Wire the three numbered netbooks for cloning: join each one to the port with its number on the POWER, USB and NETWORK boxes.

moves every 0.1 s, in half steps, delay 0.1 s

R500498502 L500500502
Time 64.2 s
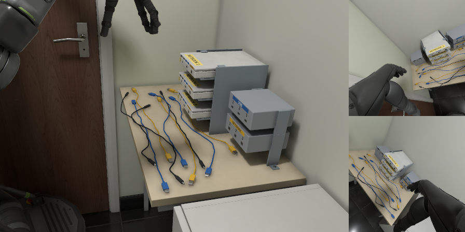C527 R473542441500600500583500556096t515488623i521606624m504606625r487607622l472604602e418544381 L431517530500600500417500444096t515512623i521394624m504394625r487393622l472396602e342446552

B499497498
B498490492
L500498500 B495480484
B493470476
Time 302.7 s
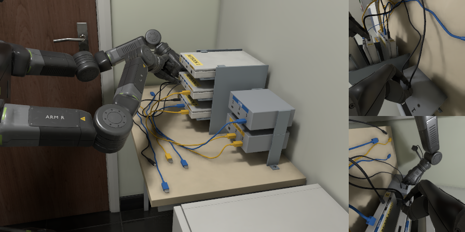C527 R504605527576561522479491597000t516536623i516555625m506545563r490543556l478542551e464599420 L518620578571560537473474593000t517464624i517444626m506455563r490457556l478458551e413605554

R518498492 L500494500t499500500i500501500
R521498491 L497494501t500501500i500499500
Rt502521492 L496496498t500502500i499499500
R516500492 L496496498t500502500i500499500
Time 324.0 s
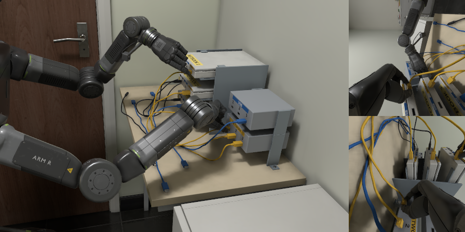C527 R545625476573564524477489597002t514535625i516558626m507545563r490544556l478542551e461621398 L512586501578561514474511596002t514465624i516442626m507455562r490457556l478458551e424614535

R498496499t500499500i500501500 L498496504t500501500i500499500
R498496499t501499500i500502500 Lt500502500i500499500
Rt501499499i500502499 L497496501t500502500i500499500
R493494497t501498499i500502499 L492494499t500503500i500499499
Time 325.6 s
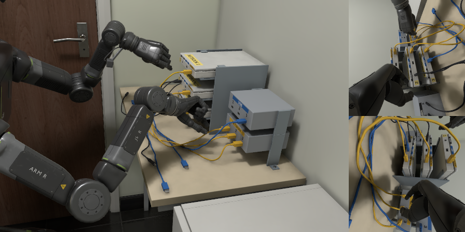C527 R527620465575563481531491594012t515528624i515566626m506543573r490541565l479539559e453632394 L493597536554562557422510562013t515473624i515432625m506457573r490460566l479461559e406626547

R478508485498544499500e506492518 L478542554502448501500
R480508485498544499500r500499501e510486517 L479542556502448501500
R480510485498544499500e506490526 L481542557502448501500
R481510484498546499500e500494537 L483544558502448501500
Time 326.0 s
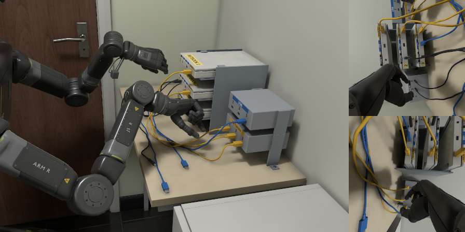C527 R522622461566562459559491581012t515528624i515566626m507543574r490540566l479539559e454631398 L488606548530562573405509531013t515473624i515433625m506457574r490460566l479461559e403630546

R482510482498546499500 L482544560501448503500
R482510482500544500500 L483544562502448501500
R482512480500544500500 L486548566500448500500
R480514479497544501500 L488554566500450500500
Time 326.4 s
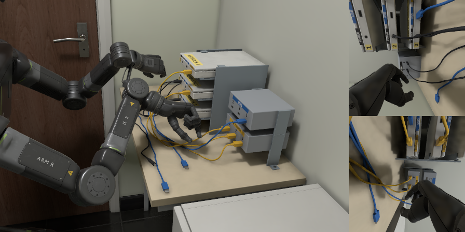C527 R518625457550562440581491558012t515528624i515566626m507543574r490540566l479539559e453631406 L484615561501562578401509495013t515473624i515433625m506457574r490460566l479461559e402633544

R481518477497544501500 L486558570502454501500
R479522476498540499500 L488560571502458501500
R479532476498530499500 L490560561502468501500
R483536478498518499500e481522505 L491556544502480501500
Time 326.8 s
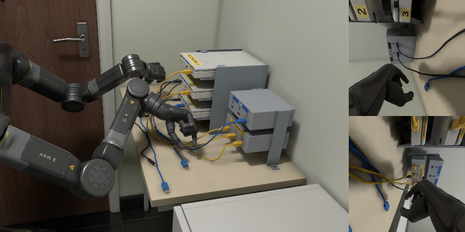C527 R514630452532561428593492535012t515528624i515566626m507543574r490540566l479539559e451632411 L481628575478562576406508466013t515473624i515433625m506457574r490460566l479461559e401635542

R489530485500508500500 L493542523
R495520491 L496524509
L500508500
R499504497 L499502497
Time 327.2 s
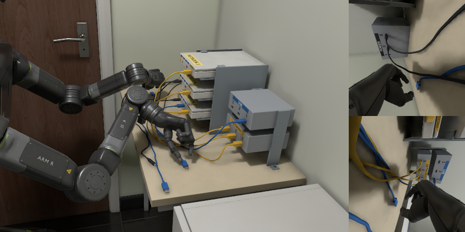C527 R512634450530561427595492532012t515528624i515566626m507543574r490540566l479539559e448635411 L480634579475561575407508463013t515473624i515433625m506457574r490460566l479461559e399637542

hold
L499498497
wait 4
R500498496 L500496496
hold
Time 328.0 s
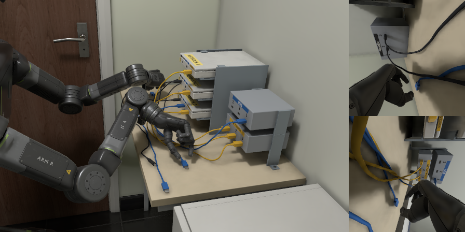C527 R512635450530561427595492532012t515528624i515566626m507543574r490540566l479539559e448635411 L481635579476561575407508463013t515473624i515433625m506457574r490460566l479461559e399637542

hold
L499496497
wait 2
R499502497t500499500 L499502497
R499508497 L499508497
R501520498 L498520499
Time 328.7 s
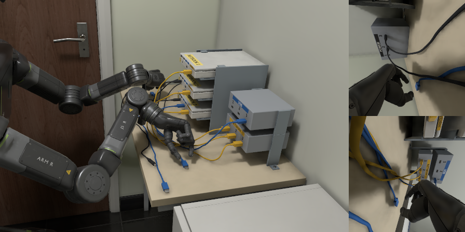C527 R513635450530561427595492532012t515527624i515566626m507543574r490540566l479539559e448635410 L481635578476561575407508463013t515473624i515433625m506457574r490460566l479461559e399637542

R501526498 L500526500
R501528498 L500526500
R499524497 L499522497
R499518497 L497516497
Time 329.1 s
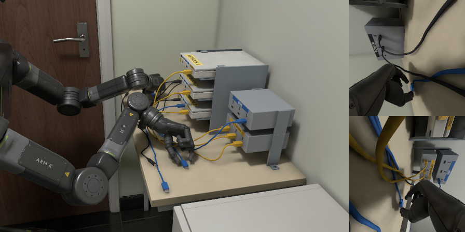C527 R513641450530561427595492532013t514527624i515566626m507543574r490540566l479539559e446637410 L481640579476561575407508463013t515473624i515433625m506457574r490460566l479461559e397639541

R499510497 L499510497
R500508496t504499501 Lt503502500
Rt505499501 Lt505503501
Rt506498501i500500499 Lt506503501
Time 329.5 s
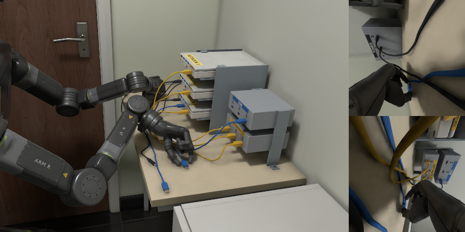C527 R513642450530561427594491532012t511528624i515566626m507543574r490540566l479539559e446637410 L481642578476561575407508463012t511472623i515433625m506457574r490460566l479461559e397639541

Rt506501501i501496500 Lt506500501i500502500
Rt505504501i501494500 L497504501t505497501i501504500
Ri501495500
Rt504506500i501492499 Lt504496500i500504500
Rt504507500i501491499 Lt504494500i500505500
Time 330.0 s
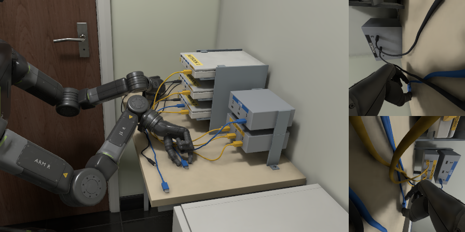C527 R513642450530561427594491532010t511529625i515565626m507543574r490540566l479539559e446637410 L481642578476561576407508463011t511471624i515434625m506457574r490460566l479461559e397639541

Rt504507500
Rt504507500i501491499 Li501506500
Rt504507500i502490499 Lt504494500i501507500
Rt504504499i501493498 Li501508499
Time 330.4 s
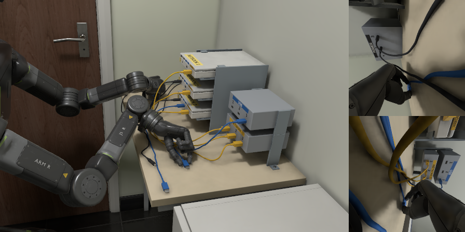C527 R513641450531561427594491532004t511534625i515562627m507543574r490540566l479539559e446637410 L481641578476561576407509463006t511467624i515436626m506457574r490460566l479461559e397639541

Rt504508497i502489496m500500498r500500498l500500499 L497506501497500501500t504494500i502509499
R500508496t504510496i502487495m500500497r500500497l500500497 Lt504496499
Rt504510497i502486496 Lt504491497i502513496m500500498r500499498l500500499
Rm500500497r500500497 L496506500t504489497i502515496m500500497r500500497l500500497
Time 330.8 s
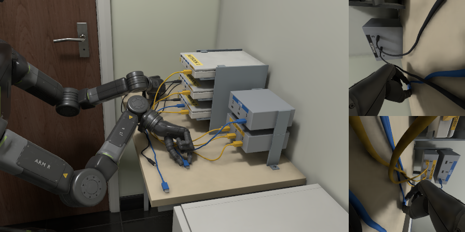C527 R513642450531561427594491532002t512536624i515562626m507544572r490540564l479540557e446637410 L481641578476561575407509464003t512465625i515438627m506457574r490460566l479461559e397639541

R497502497m500500497r500500497l501501498 L496500500m500500497l501500497
R497496497 L496494498m500500497r500500497
R497488497m500500497r500500497l501501498 L496486498m500500497r500500497l501499498
R497480497 L496478498
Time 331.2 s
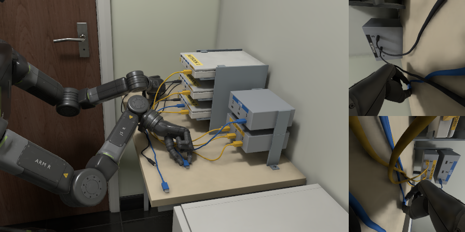C527 R513641450530561427594491532002t512535624i515561627m507544569r490540561l479540555e446637410 L481641578476562575407508464002t512465625i515439627m506456570r490460562l479461556e397639541

R497476497t502509498i502489497m500500497r500501497l500500498 L498476499t503490497i502512496m500500497r500500497l500500498
R497482497t501507499i501492498r500501499 L498480499t502492498i502510497m500500497r500499498l500500498
R499490497m500500499r499502500 L498488499
R499494497m500500501l500500501 L499492497l500499500
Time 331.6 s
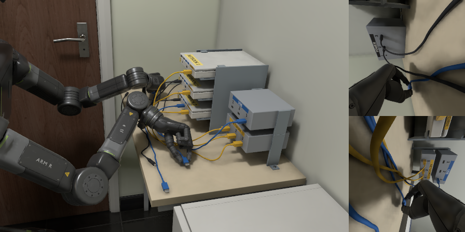C527 R513638450530561427595492532003t513534625i515560627m507544566r490541558l479541553e447636410 L481638579476562575407508463003t514466625i516440627m507456567r490460559l479460554e398638542

Rt501508498r500501501 L499496497m500500501r500499501l500500501
hold
hold
R498488499 L495486496
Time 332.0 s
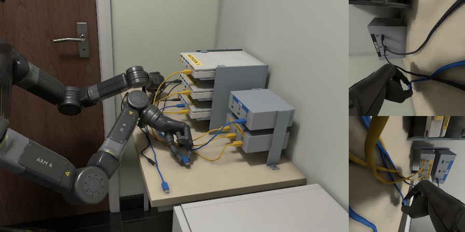C527 R513637450530561427595492532003t513534625i515560627m507544567r490542559l478541554e447636410 L481637579476562575407508463003t514466625i516440627m507456567r490459560l478460554e398638542

R497476501500496500500 L489472489500504500500
R493460506500486500500 L465460469500514500500
R488450508500474500500 L441460448500526500500e449514524
R484448513502466501500 L427468429500536500500
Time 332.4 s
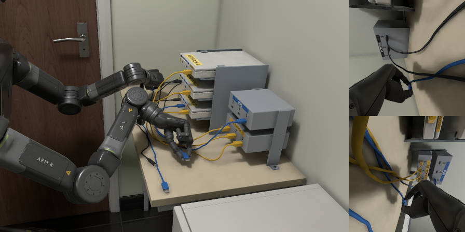C527 R512632451534561428592492537003t513534625i515560627m507544567r490542559l479541554e448635409 L477632575481562576405508469003t514466625i516440627m507456568r490459560l478460554e393639544

R484452513502462501500e513494473 L427474418500542500500t502490497i501510497
R488458513501460503500 L438480410499544502500t502489497i501511497m500500499r500500499
R497458512499458502500 L452478407499546502500t502488497i502512496m500499498r500499498l500499499
R506462511500458500500 L466476408499548502500t502487497i502514496l500499498
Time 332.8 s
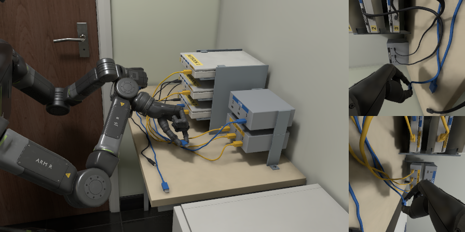C527 R510623454551562440579493561003t513534625i515560627m507544567r490542559l479541554e451634404 L464627559503562579400508498003t514466625i516440627m507456567r490459560l478460554e381642548

R512464507500460500500t500509497l500500501 L474474410500550500500t502486496i502515495m500500497r500499498
R517468505502460501500t500510497i502490497e520482456 L484472413500552500500m500500497r499499498l500499498
R520470504502460501500t500511497i502489497m500500499l500500499e520478450 L492470415499552502500
R523474501502458501500i502488496m500501498r499500498e515482452 L499466418499550502500r500499498
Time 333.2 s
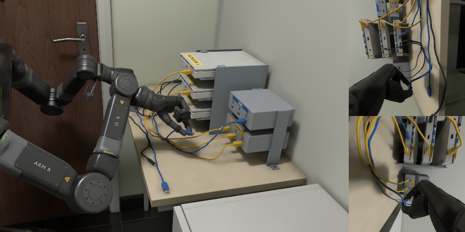C527 R514616457566562457559493580003t512534625i516560627m507544567r490542560l478541555e454631396 L461622541530561573406508532003t514466625i515441627m507456564r490457557l478458552e377642550

R526474500501458503500t502512496i502487496l500501498 L504462417498550499500
R529476499501458503500t503513496m500501498r500501497l500501498 L508462421498550499500
R530476500502460501500i502487496m500500498r500501498 L515458422498552499500
R530478500502460501500 L522458425499550502500
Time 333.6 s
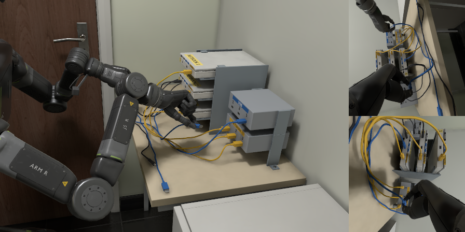C527 R520612459575563478533493594003t511535625i516560627m507545565r490542557l478542552e457627387 L463615525553562558422508562003t514466625i515441627m507455563r490457556l478458551e383639551

R532478500502458501500l500500499 L534456427499550502500
R535478499502458501500 L554458438500550500500
R537480500501458503500 L573462454498548499500
R539478501499460502500 L591470479498544499500
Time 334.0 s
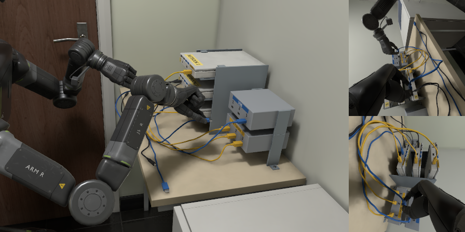C527 R527608460577563500506493600002t511535625i516560627m507545564r490543556l478542551e460622381 L472607510569562537448507585003t514466625i515441627m507455563r490457556l478458551e394633551

R542478502500462500500 L602478503498538499500e551468493
R545484506502464501500 L603488516498528499500e548472487
R547490506502470501500 L596492520498518499500e548472483
R544496509502482501500 L577496517
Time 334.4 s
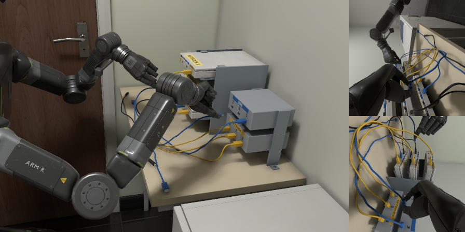C527 R536605461574564520480493598002t511535625i516560627m507545564r490543556l478542551e464614382 L492603510576563519470508595003t514466625i515441627m507455563r490457556l478458551e404626549

R537496511t504511497i501489496m500500499 L559498515
R525498508t504508498i501492497m499500500 L537500511
R512498503t503507498i500493498m500500502r500499502l501499502 L519500506t501487496i502513496
R504498502m500499503 Lt501490497i502510497r500501501
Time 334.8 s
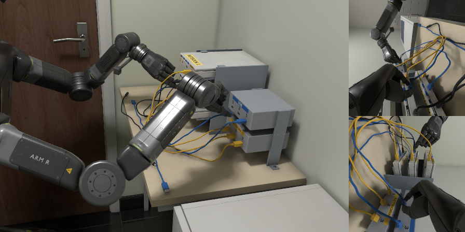C527 R543605463573564524475492597003t512534625i516560626m506545563r490543556l478542551e465611386 L504603512576563517472508596003t514466625i515441627m507455563r490457556l478458551e408623547

Rt502508498m500499503r500499503l501499503 L502498501t501491498i502509498m500500502r500501502l501501501
Lm500500503r500501503l501501502
R498498499 Li501509497m500501503l501501502
Li501510497m500501503r500501502
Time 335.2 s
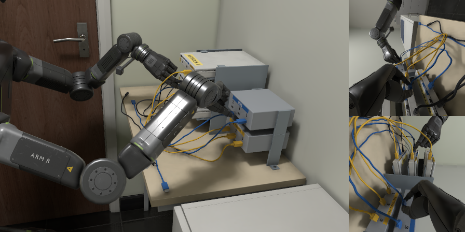C527 R543605463573564524475492597003t513534625i515561627m507544566r490542559l478540554e465611386 L504603512576562517471508595004t513466625i516440627m507455565r490458558l478459553e409623547

hold
hold
hold
Rt500508498m500500501
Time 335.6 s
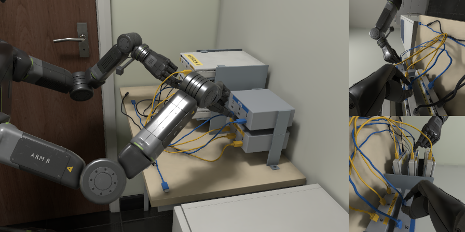C527 R543605463573564524475492597003t513534625i515561627m506544566r490542560l478540554e465611386 L504603512576562517471508595003t513466625i516440627m507456568r490459560l479459554e409623547

R497498501 L497498501
hold
L497498501
hold
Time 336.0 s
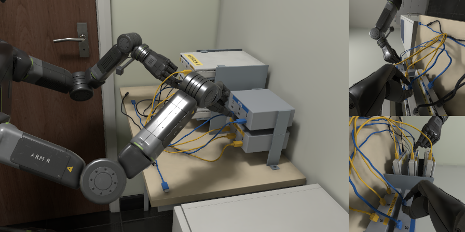C527 R543605463573564524475492597003t512534625i515561627m507544567r490542560l478540554e465611386 L504604513576562517471508595003t513466625i516440627m507456568r490459560l479459554e408623547

hold
R501498498500498504500t501510498i502489497 L498498499501500503500t502489497i502512497l500500501
R504498500503498508500t501510497m500501499r500500499l500500499 L500500500i502512496m500499499r499499499l501500500
R507496499503498510500m500501498 L501500498501500503500t502488497i501512496m500499498l500500499
R504498500501500507500r500501498l500501499 L501500498501500503500r500499498
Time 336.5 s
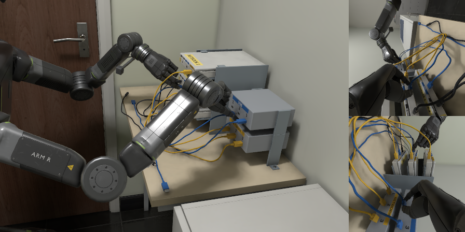C527 R544605463570567525475490596003t512535625i516560627m507544566r490542559l478540553e466610387 L505604513575564518471507595003t514466625i516441627m507456567r490458559l479459554e409623547

R503498499 L500496500
R502498501 L502496501
R504496502 L504498502
R506496502 L506498500
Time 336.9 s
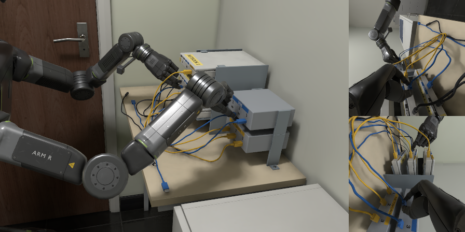C527 R545605464569568525475490596003t511535625i516560627m507545565r490543558l478541553e466609388 L505604513575564518471507595003t514466626i515441627m507455566r490458558l478459553e410622547

R506498500 L507498503
R506500500 L507498503
R509500499 L507500503t501487496i502512496m500500499l500499499
Rt503512497i502488496m500500498r500500499l501500499 L509502504500500500500t501485495i503514495m500500498r499500499
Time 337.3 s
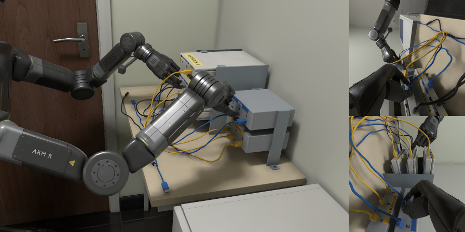C527 R547605464569568525475489596003t512535625i516560627m507545565r490543558l478541553e467608389 L506604513575564518471507596003t514466626i516441627m507455566r490458558l478459552e410622547

R507500499t503513496i502486495 Lt501484495i503515495
Rt502515496i502485495r500500498 Lt501483494i503517494m500500498r500499498l500500499
Rt502517494i502484494m500500499l500501499 Lt500482494i502519493
R504500500t502519494i502482494r500501499 Lt500480493i502520492
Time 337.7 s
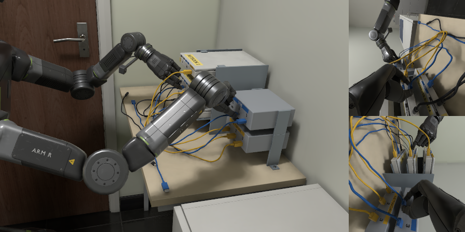C527 R547605464569568525475489596002t513535625i517559626m507545564r490542556l479541552e467607390 L507604513575564518471507596003t515466625i517441627m507455563r490457556l478458551e410622546

Ri502482493
hold
Lt501481493
hold
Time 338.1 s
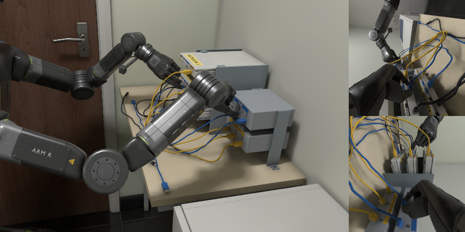C527 R547605464569568525475489596002t512535625i516559626m507545563r490543556l478542551e467607390 L507604513575564518472507596003t514465625i516441626m507455563r490457556l478459551e411622546

Rt503525490i504476490 L506500502t502475490i504526489
R506500500t503527489i504475489 L507500503t502473489i505527488
R508500501t504527489 L509500504
R512500503t504526490
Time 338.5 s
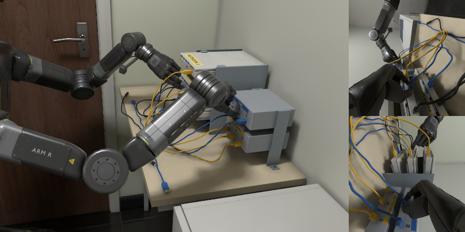C527 R547605464569568525475489596002t512535625i518559626m507545563r490543556l478542551e467607390 L507604513574564518471507596002t514465625i516441626m507455563r490457556l478459551e411621546

R516502504 L509502504
R518504503
R518504503
R520504504
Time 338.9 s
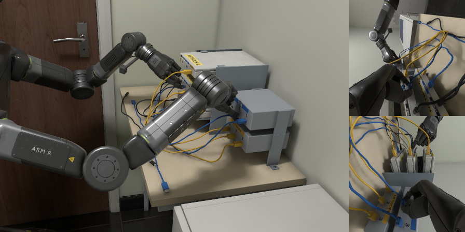C527 R548605464569568526475489596002t514535625i518559626m507545563r490543556l478542551e467606391 L507604513575564518472507596002t514465625i516441626m507455563r490457556l478459551e411621546

Rt504526490i502474489
hold
hold
R513506499
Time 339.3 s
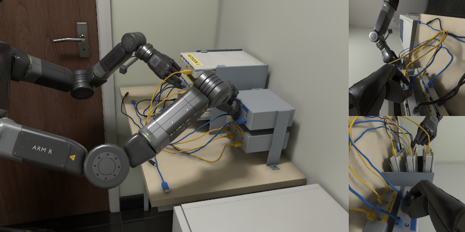C527 R549605465569568526475489596002t515535625i516559626m507545563r490543556l478542551e467606392 L507604513575564517472507596002t514465625i516441626m507455563r490457556l478459551e411621546

hold
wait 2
R506500500t501513496i502486495
R500496500t499500500i500499500 L510504506
R498496499t500499500i500501500 L512504507
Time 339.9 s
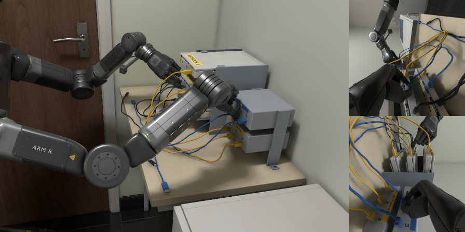C527 R549605465569568525475490596003t515535625i517559626m507545563r490543556l478542551e467606392 L507604513575564517472507596002t514465625i516441626m507455563r490457556l478459551e411621546

R498498499t500499500i499502500 L514504508
R498498499t500499499i499502499 L516502509
Rt500498499i500502499 L514504508t504473489i505528488
Rt500493499i499507499m500500502r500498503l500498502 L512502507
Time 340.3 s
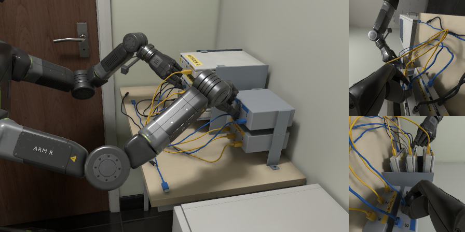C527 R549604465569568525475490596006t515532625i516562626m507545563r490543556l478542551e467606391 L509604514574564517472507596002t514465625i516441626m507455563r490457556l478459551e411621546

Rt500494500i499505500m500499507r500499503l500499503 L514504508
Rt500497500i499503500m500500505r500498506l501498505
Rm500500503l500499503
R500500500m500499504
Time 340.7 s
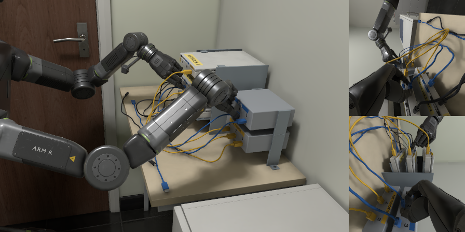C527 R548604464569568525475490596014t514527624i515567626m507544568r490541561l478540555e467606391 L509604514575564517472507596002t515465625i517441626m507455563r490457556l478459551e412621546

Ri500499500r500500502l500500502
R500500500m500499504r500500502
hold
Rm499501502r500500502l500500502
hold
